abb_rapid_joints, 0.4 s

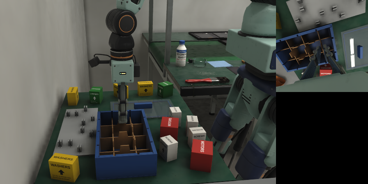R joints -7 49 7 105 -13 26 23, 500 105 838, 1 0 -100, 0 -100 0, 13. Torso joints 431. Camera 530 822 1217, -10 -92 -39, -99 11 0
MoveAbsJ [-6.8,49.1,7.3,104.9,-12.6,26.4,22.6], vmax, fine, tool0;
g_MoveTo 13.0;
Set_torso [430.6];

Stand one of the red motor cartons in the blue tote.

MoveAbsJ [-12.1,38.6,4.9,120.0,-8.3,21.5,32.6], vmax, fine, tool0;
g_MoveTo 52.0;
